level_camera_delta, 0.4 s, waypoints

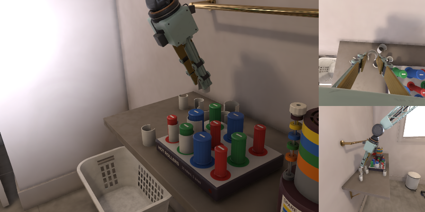R 110 302 868, 41 89 20, 43 0 -90, 39. Camera 439, -3 41 91, 100 7 0

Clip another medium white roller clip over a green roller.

R511476348499500501491
